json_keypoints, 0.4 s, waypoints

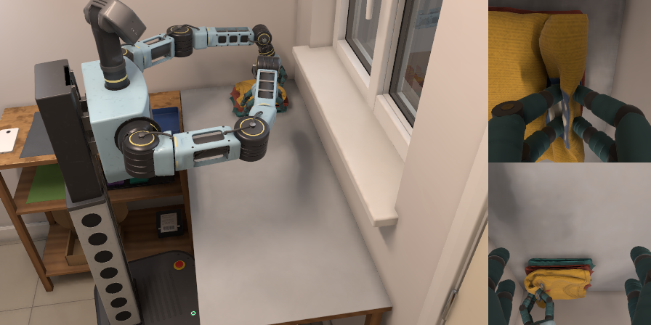R 511 110 180, 8 42 -91, -98 18 0, 112, tips 18 -66 131, 19 66 131, -19 66 131, -19 -66 131. L 665 372 85, 27 -5 -96, 95 -16 28, 2, tips 18 8 130, 19 -11 132, -19 -10 131, -19 9 131. Base. Camera 36 -1211 1119, 22 73 -65, 95 -32 -3
{"right": {"points": [501.4, 60.5, 289.0, 575.4, 98.7, 180.3, 445.8, 122.0, 180.1], "thumb": [18.3, -65.6, 130.8], "index": [18.6, 66.5, 130.9], "middle": [-18.6, 66.4, 131.0], "ring": [-18.6, -66.2, 131.1]}, "left": {"points": [632.9, 378.1, 200.7, 676.0, 370.3, 88.4, 654.7, 373.8, 82.2], "thumb": [18.4, 8.0, 130.3], "index": [18.6, -10.6, 131.6], "middle": [-18.6, -9.7, 131.4], "ring": [-18.6, 9.3, 131.0]}, "base": [0.0, 0.0, 0.000]}

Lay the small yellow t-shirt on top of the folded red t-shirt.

{"right": {"points": [501.4, 60.6, 289.0, 575.4, 98.8, 180.3, 445.7, 122.1, 180.1], "thumb": [18.3, -65.8, 130.7], "index": [18.6, 66.4, 131.0], "middle": [-18.6, 66.3, 131.0], "ring": [-18.6, -66.1, 131.2]}, "left": {"points": [636.3, 377.0, 201.6, 702.1, 365.5, 96.0, 635.8, 376.5, 76.7], "thumb": [18.4, 32.3, 130.9], "index": [18.6, -33.3, 130.7], "middle": [-18.6, -33.3, 130.7], "ring": [-18.6, 32.9, 130.7]}, "base": [0.0, -0.1, 0.000]}
